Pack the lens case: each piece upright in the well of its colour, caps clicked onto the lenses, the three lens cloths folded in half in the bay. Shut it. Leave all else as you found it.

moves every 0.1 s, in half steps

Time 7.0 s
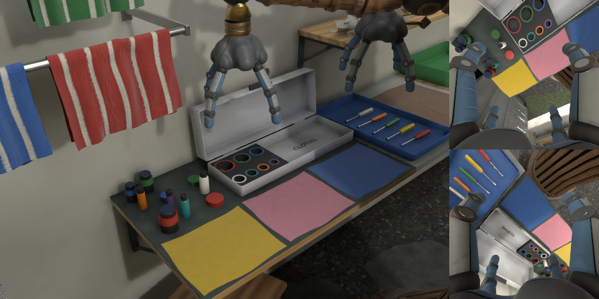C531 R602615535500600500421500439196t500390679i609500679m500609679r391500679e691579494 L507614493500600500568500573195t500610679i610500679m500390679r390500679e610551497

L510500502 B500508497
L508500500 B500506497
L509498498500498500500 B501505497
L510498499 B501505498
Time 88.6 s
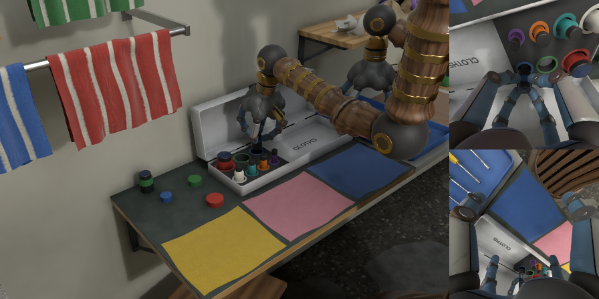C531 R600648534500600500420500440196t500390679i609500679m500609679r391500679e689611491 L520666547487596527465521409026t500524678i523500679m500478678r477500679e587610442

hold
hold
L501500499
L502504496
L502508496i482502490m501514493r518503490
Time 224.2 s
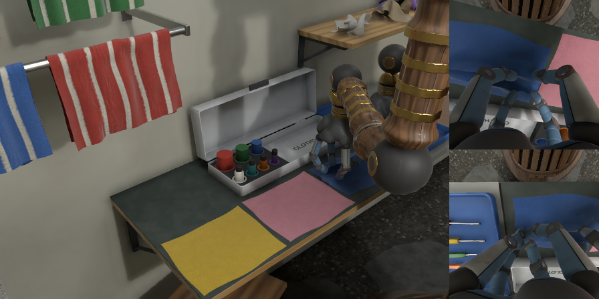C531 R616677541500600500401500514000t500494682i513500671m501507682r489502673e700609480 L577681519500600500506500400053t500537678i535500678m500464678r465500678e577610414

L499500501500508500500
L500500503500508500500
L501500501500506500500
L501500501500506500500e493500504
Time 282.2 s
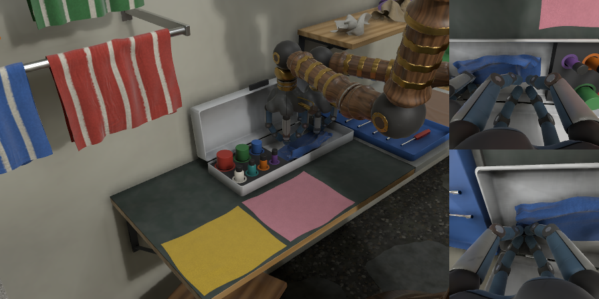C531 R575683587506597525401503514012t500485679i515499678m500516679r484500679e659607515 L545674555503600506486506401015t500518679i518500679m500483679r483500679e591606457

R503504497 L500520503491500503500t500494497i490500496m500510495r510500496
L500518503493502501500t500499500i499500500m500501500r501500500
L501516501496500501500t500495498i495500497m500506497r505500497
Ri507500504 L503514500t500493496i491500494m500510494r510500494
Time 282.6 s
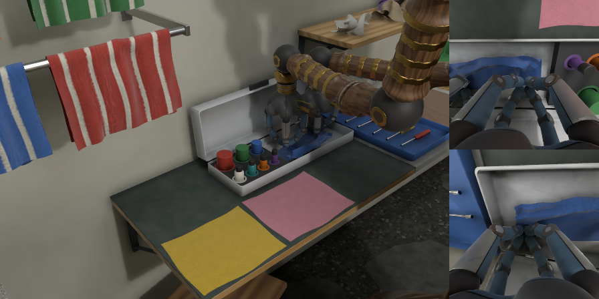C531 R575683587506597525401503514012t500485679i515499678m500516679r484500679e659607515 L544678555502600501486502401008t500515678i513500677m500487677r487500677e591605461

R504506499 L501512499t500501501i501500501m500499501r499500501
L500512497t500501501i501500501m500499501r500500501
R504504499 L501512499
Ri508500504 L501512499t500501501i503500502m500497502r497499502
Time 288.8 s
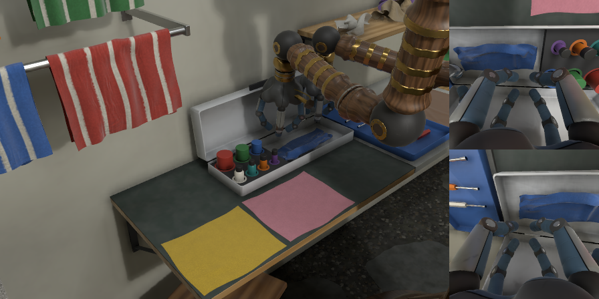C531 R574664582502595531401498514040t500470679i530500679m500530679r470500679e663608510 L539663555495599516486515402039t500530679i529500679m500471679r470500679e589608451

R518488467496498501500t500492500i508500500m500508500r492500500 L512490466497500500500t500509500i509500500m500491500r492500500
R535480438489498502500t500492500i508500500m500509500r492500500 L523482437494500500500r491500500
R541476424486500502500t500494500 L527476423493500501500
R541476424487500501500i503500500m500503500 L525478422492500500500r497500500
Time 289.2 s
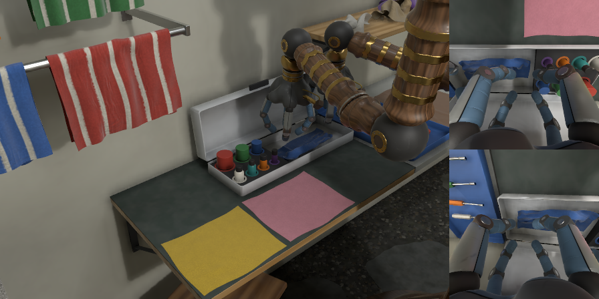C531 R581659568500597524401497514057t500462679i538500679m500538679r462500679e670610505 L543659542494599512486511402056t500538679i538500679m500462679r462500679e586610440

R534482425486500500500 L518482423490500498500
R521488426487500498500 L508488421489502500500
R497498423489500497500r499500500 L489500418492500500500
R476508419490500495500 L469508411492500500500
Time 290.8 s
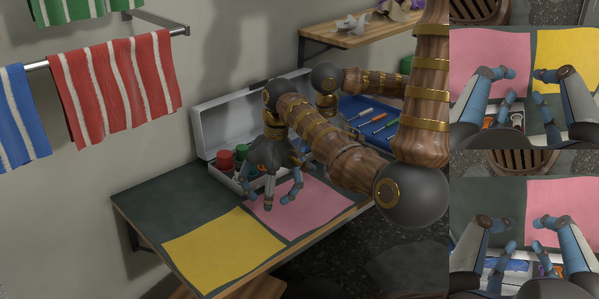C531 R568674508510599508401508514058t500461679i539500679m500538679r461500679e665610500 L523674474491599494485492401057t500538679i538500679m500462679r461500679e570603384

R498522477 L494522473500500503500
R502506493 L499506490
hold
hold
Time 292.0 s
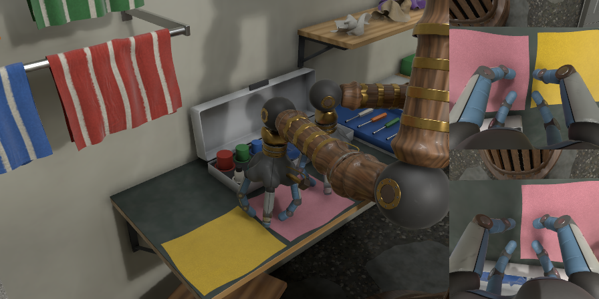C531 R568684506510599507401509514058t500461679i539500679m500538679r461500679e665610500 L522684473491599492486491401057t500538679i538500679m500462679r461500679e570602383

hold
hold
R503500500
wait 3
R503500500
hold
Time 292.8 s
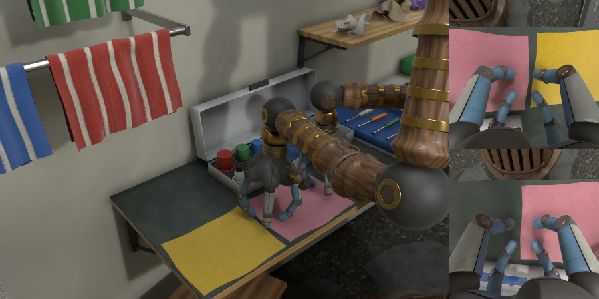C531 R568684506510599507401509514058t500461679i539500679m500538679r461500679e665610500 L522684472490599492486491401057t500538679i538500679m500462679r461500679e570602383

hold
R503498500
hold
R503502500 L501500499
R503506500 L501502499
R503508500 L501504499
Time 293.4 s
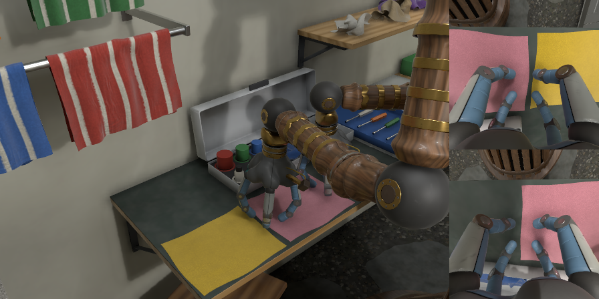C531 R568685506510599507401509514058t500461679i539500679m500538679r461500679e665610500 L522684472490599492486491401057t500538679i538500679m500462679r461500679e570602383

R503506500 L503504500
R506508500 L503504500
hold
Ri501501501m500502501 L501504499i501499500m501499500
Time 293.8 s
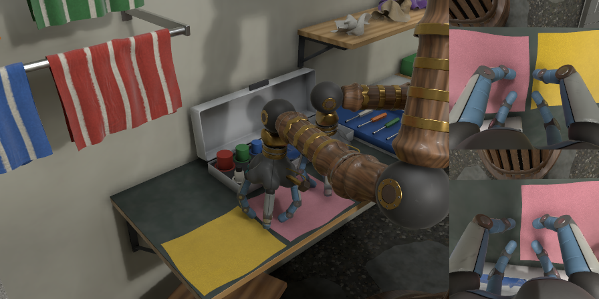C531 R568685506509599507401508514057t500461679i538499678m500538678r461500679e666610500 L522685472491599493486491401056t500538679i538501678m499462678r461500679e570602383

Li502499500
hold
Lm502498501
Rm500503501 Li502498501
L501504499
Ri502501502m500503502
Rm500503502 Li502498502m502497502
Rt500503500i499501501m500500501r502500500 Lt500498500i500499501m501500501r503500500
R503506500t500505500i496500501m500496501r504500501 L503504500500500500500t500496500i497499501m501503501r505500500
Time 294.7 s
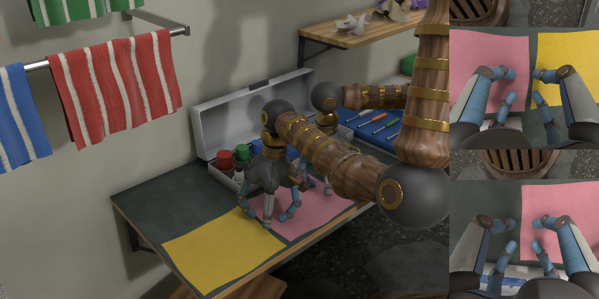C531 R568685506509599506401508514056t500463679i538500679m500538679r462500679e666610500 L522685472491599493486492401055t500537679i538501678m499462678r463500679e570602383

R501506499500500500500t500505500i495500500m500496500r504500500 L504506502t500496500i496499500m501504500
R500508497m500496500r505500500 L506506503501500499500t500496500i496499500m501504500r504500500
R500508497499500501500t500505498i492502497m501493497r507500497 L506504503t500498499i497498499m502503499r503500499
Rt500510496i485502494m502485494r514500494 L504504502t500492497i488497496m502511496r512500495
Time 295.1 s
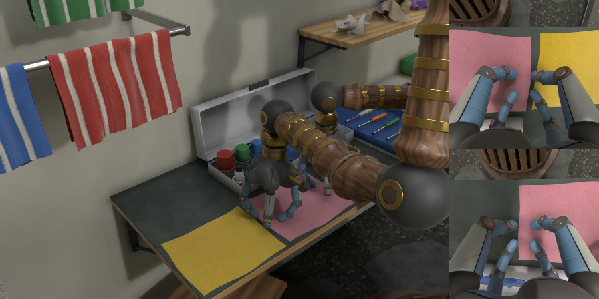C531 R567685506508600505401507514047t500467679i534498678m498534678r467500678e666610500 L523685473492600494486493401047t500533678i535503678m499466678r467500679e571603383

Rt500512494i482502492m502482492r517500492 Lt500487494i480497491m501519491r520500490
Rt500508496i489501495m501488495r511500495 Lt500487494i480498491m501520491r520500490
Rt500492504i510500505m500510505r491500505 Lt500493497i489500495m500511495r511500495
Ri514500507 Lt500511506i514500508m500485508r484500509
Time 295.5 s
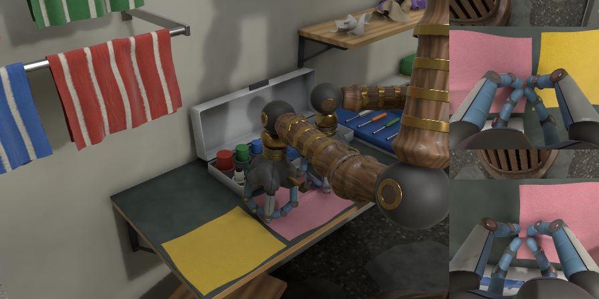C531 R567686506508600505401507514032t500473677i525500675m500524675r476500675e666610500 L523686473492599494486493401015t500520673i515500670m500485670r487500669e571603383

Rr488500506 Lr480500510
Rt500497501i507500503 Li515500507
Ri507500503m500507503
Ri507500503m500507503 Lt500501500i506500502m500494502
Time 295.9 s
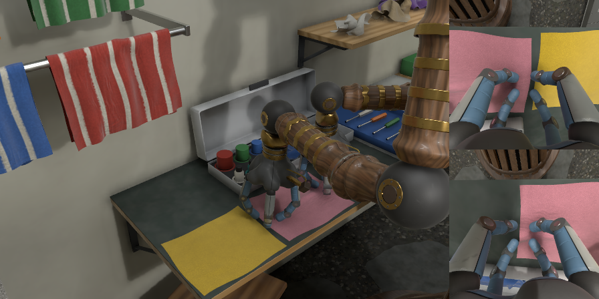C531 R567686506508600505401507514042t500467679i529500677m500528677r468500679e666610500 L523685473492599494486493401041t500533679i529500677m500472677r468500679e571602383

R501496499t500496500i512500503m500512503r496500500 L503496500t500504499i510500502m500489502r496500500
R504486499503500500500t500491500i520500503m500520503r490500500 L501486499t500509500i517500502m499482502r491500500
R504480499t500486500i524500501m500523501r486500500 L501480499t500514500i522500501m500477501r486500500
R506484500i512500500m500511500 L499484499i512500500m500488500
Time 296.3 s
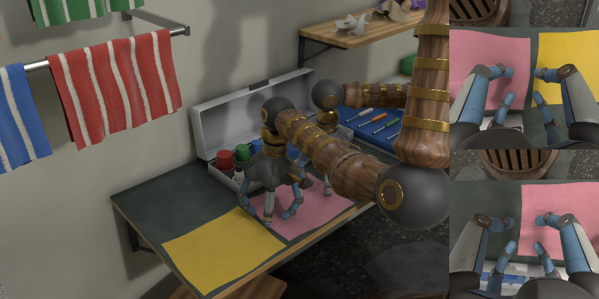C531 R568683505508599506401507514073t500456679i549500680m500549680r457500679e666610499 L523683473492599494486493401072t500544679i547500679m500452679r458500679e571602383

R508490500501502499500i502500499m500502499 L497492497i504500500m500496500
R508496500 L499496499499500501500m500502500
R506500500501500499500 L499498499
R508500500i498500500 L499500499500500503500
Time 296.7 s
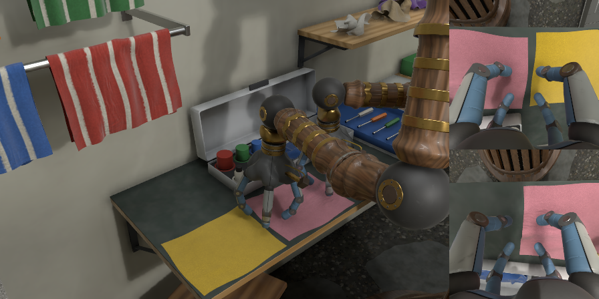C531 R569682506509599507401508515076t500453679i548500679m500548679r453500679e667610499 L521682472491599493486492401076t500547679i548500679m500452679r453500679e570602383

R508500500m500499500 L497500497m500501500
R508500500501500499500i499500500 L499498496
L499498496499500501500
hold
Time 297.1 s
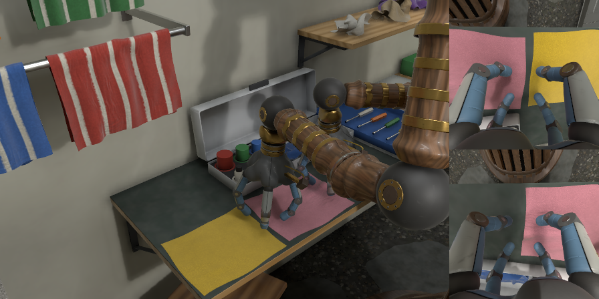C531 R570682506510599508401508515076t500453679i548500679m500547679r453500679e667610499 L521682472490599493486492401075t500547679i548500679m500453679r453500679e570602382

hold
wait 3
L504500502
hold
L503498500
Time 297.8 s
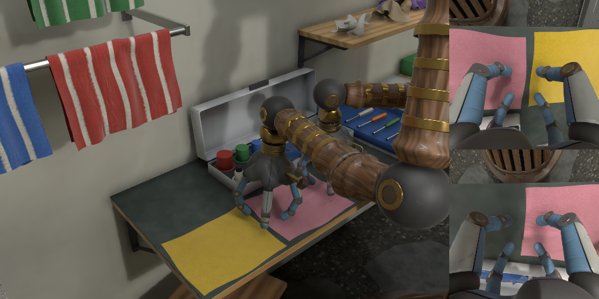C531 R570682506510599508401509515075t500453679i548500679m500547679r453500679e667610499 L521682472490599493486491401075t500547679i548500679m500453679r453500679e570602383

hold
hold
R504502499 L501502499
R504510499 L500506500
R503516497 L500508500
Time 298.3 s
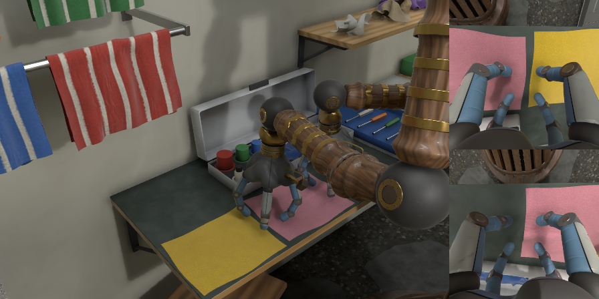C531 R570684506510599508401509515075t500453679i548500679m500547679r453500679e667610499 L521684472490599493486491401075t500547679i548500679m500453679r453500679e570602383

R501512499
R503508500
hold
R504504502 L501500499
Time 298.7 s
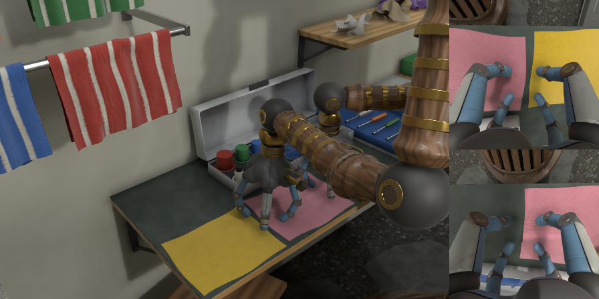C531 R570685505509599507401508515075t500453679i547499678m499547679r453500679e668610499 L520684472490599493486491401075t500547679i548500679m500453679r453500679e570602383

L501502499
Ri501502501 L503504500
Rm501501501 L503502500
R504506502
hold
Ri501503501
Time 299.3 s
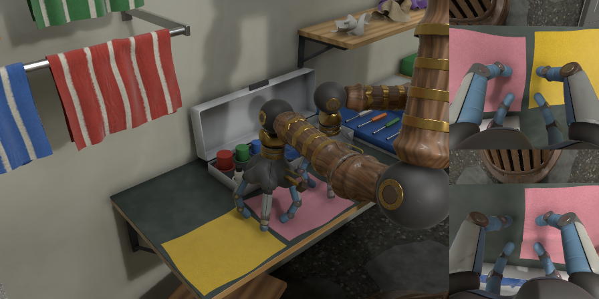C531 R570685505509599507401508514075t500453679i547499679m500547679r453500679e668610499 L521685472490599493486492401074t500547679i547500679m500453679r453500679e571602383

hold
Ri502503501m502502501
R501506499t500505500i497502501m501496500r505500500 L504504502t500496500i495500500m501504500r505500500
R496510496t500510500i491501500m501490500r511500500 L508508506t500490500i490500500m500510500r510500500
R492512491t500512500i489501500m501488500r513500500 L514512509t500488500i488499500m501512500r512500500
R492512491t500512500i489503501m502488501r513500500 L514510509t500488500i488497500m502512500r512500500
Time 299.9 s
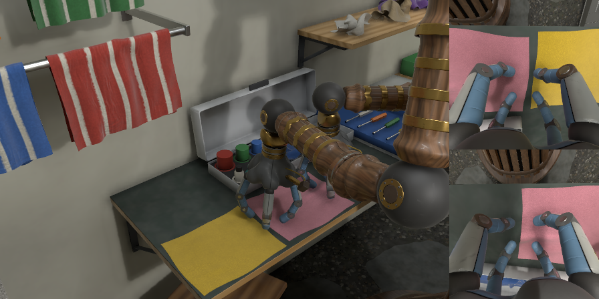C531 R568685504509599507401508514059t500461679i541496678m497539679r462500679e666610499 L522685473491599493486492401058t500539679i541505679m497460679r461500679e571603384

R493512493t500512500i489504501m503488501r513500500 L511510509t500488500i488495500m503512500r512500500
R496510493t500512500i489504501m504488501r512500500 L508508506t500488500i489495501m504511501r513500500
R499510493t500505500i489505500m505489500r507500499 L508508503t500495500i489496501m504510501r506500500
R503510492t500505500i495504500m505493499r505500499 L508506500t500495500i496497500m505505500r506500499
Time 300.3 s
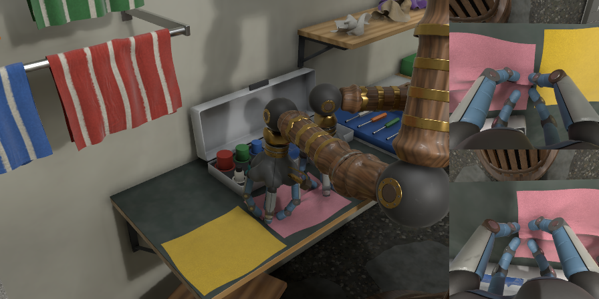C531 R566685504508599508401507515033t500475679i528497679m495528679r475500679e664610500 L524685475490599494486492401034t500525679i527503679m495472679r474500679e571603385

R504510493t500501500m505498499r502500499 L509508497t500499500i498497500r502500500
R503508497500500500500t500505498i496503498m504496498r507500497 L506506500501500499500t500493497i492497496m504508496r511500495
R500506497497500503500t500508496i490502496m503490495r513500494 L506504500502500496500t500487493i482497491m504518491r520500490
R500506497497500503500t500511494i486503493m502486493r516500492 L506504503t500485491i479498488m502521488r522500487
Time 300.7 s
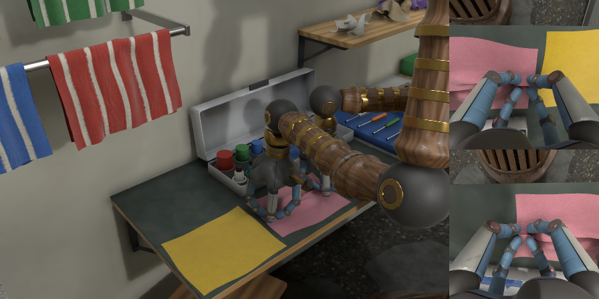C531 R566686502508599507401507515021t500480677i521498676m499521676r482500676e664610500 L525686475492600494486493401017t500518676i518500675m499482675r484500675e571603384

R500506497497500503500t500508496 L506502503501500499500t500491496i487500493m501513493r513500493
R501504499498500504500t500494504i506501505m500507505r490500505 L504502502503500497500t500496499i495499498m501505498r506501497
R503504497498498504500t500491505i510501507m500510507r487500507 L504502499503500497500t500498499i498499499m502503499r504501498
Rt500490505i511502507m500511506r486500506 L504502499t500499499i500499500m501501500r502501499
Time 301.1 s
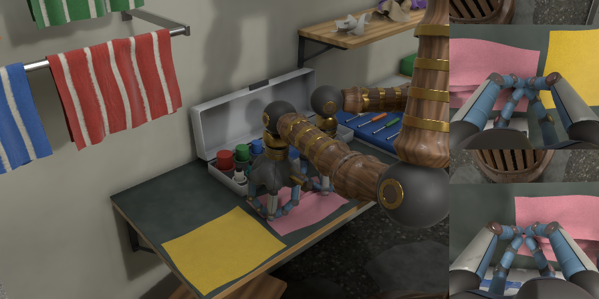C531 R565686502506600505401505514014t500483676i516499675m499516675r482500677e665610499 L525687475494600496486495401008t500514675i512501673m499487673r489499673e572603384

R503508497t500490504i512502506m501512506r492500503 L503504500t500501501i502499502m501498501r499501501
R503510500t500491504i512502506m501512506r493500503 Lt500502502i504499503m501496502r497501502
Ri513502506m501513506 Lt500503503i505499503m500495503r496501503
Rt500492504i514502507 L503506500t500504503i505500503m500495503r495501503
Rt500492503i515502506m501514506 Li506500503m500495503
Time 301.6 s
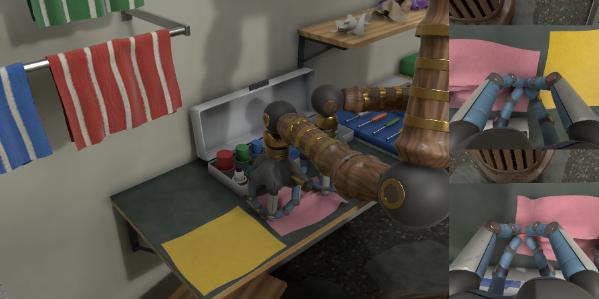C531 R565686502505600505401505514020t500478678i518499677m500518677r477500679e665610499 L525687475494600496486495401010t500514675i515500674m500485674r486500675e572603384

Rt500492503i516502507m501515506r495501502 Lt500505503r496500502
Ri517502507m501515507 Li506500503m500494503
Rt500493503i518503507m501516507 Lt500505503i507500504m500494504
R503512497i519503507m501517507 Lr496500503
R502510496t500503501i503501503m500502503r505500500 L503506500t500502501i501500501m500499501r501500500
R500508494t500505500i499500502m500499502 Lt500495498i492499496m500508496r511500494
R497506494t500507499i498500501m500497501r507500499 L503504500t500488493i482499489m500517489r520500487
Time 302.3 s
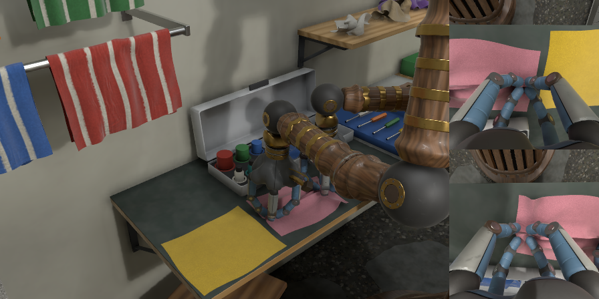C531 R565685502505600505401505514022t500477680i518500678m500519678r478500680e665610499 L525687476494600496486495401009t500515675i515501675m500486674r487500675e572603384

R499506496t500502499i496500501m500496501r507500499 Lt500486492i481499488m500519488r521500486
Ri497502501m502496501r506500499
R503504497i497502501m502496501r506500500
Ri495503500m502495500r506500499
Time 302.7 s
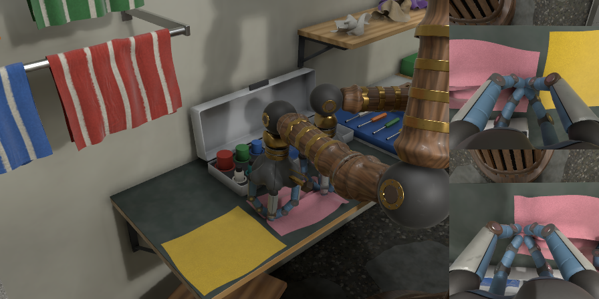C531 R564685501505600505401504514016t500479679i514498679m498514679r483499680e665610499 L525687475494600495486495401005t500513675i511502673m498488673r489498674e572603384

Ri495502500m502494500r507501499 L504502502501500499500
Ri495502500m502496500r508501499
Ri494501499m502499499r504502498
Rt500502499i495502499m502496498r507502497
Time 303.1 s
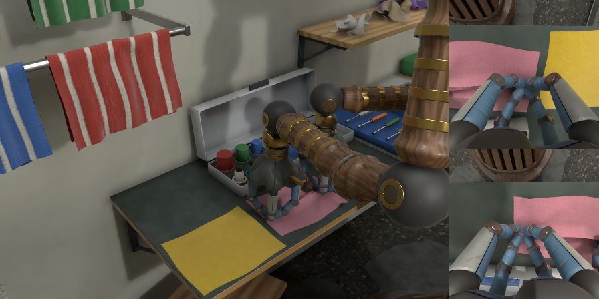C531 R564685502505600505401504514014t500479679i512498680m498513681r485498682e665610499 L525687475495600496486495401005t500513675i511502673m498488673r489498674e572603384

Rt500509496i487502492m502485492r517502491
Rt500516492i477501485m502474485r527502484
Rt500519488i470501477m502466477r534502476
Rt500516490i470502478
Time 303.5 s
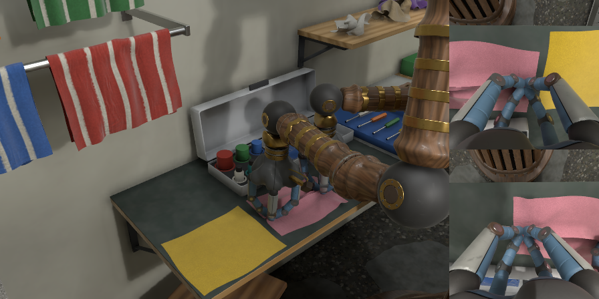C531 R564685501505600505401504514008t500485677i510497679m498512680r487497680e665610499 L525687475495600496486495401005t500513675i511502673m498488673r489498674e572603384

hold
R507506499i472504480
R507504499
R507502499 L503500503
R506500500 L503498503
R506498500 L503496500
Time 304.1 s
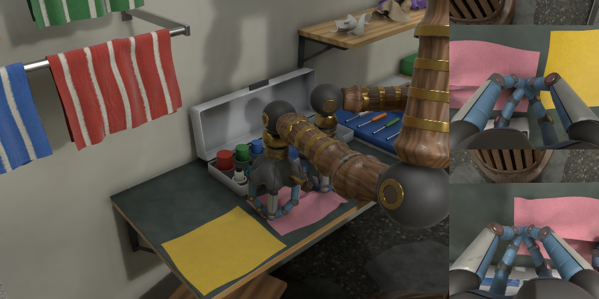C531 R564685501505600505401504514007t500485677i508496678m498511680r488497680e665610499 L525687476495600496486495401005t500513675i511502673m498488673r489498674e572603385

R504496499
hold
L503498500
hold
hold
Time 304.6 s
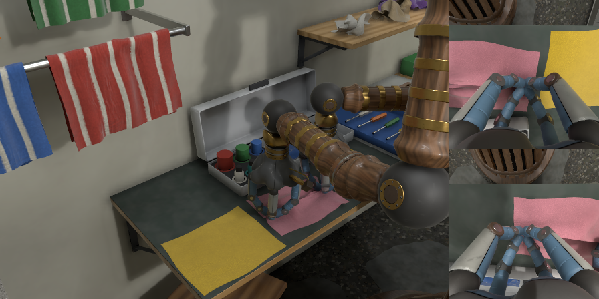C531 R565685501505600505401505514007t500485677i508496678m498511680r488497680e665610499 L526686476495600496486495401005t500513675i511502673m498488673r489498674e572603384

R503496500 L503496500
R503494500 L503492500
R503494500 L501492499
R503494500 L501492499
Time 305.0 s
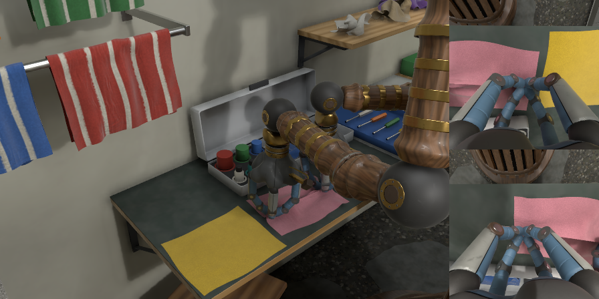C531 R565684501505600505401505514007t500485677i508496678m498511680r488497680e665610499 L525685476495600496486495401005t500513675i511502673m498488673r489498674e572603384

R501492499 L501490501
R501490499 L501490501
R501490501 L503490500
R501488501 L503488497
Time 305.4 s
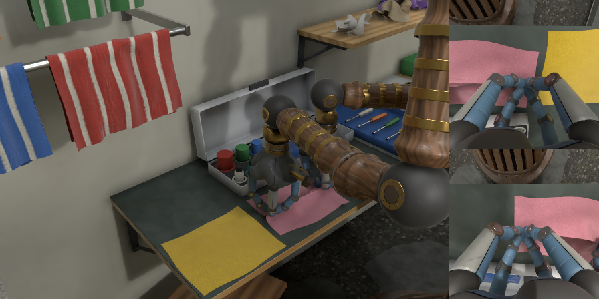C531 R565682502505600505401505514007t500485677i508496678m498511680r488497680e665610499 L525683476495600496486495401005t500513675i511502673m498488673r489498674e572603384

R503488500 L501486499
R501488499 L503486500
R503486500 L503484500
R503484500 L503484500
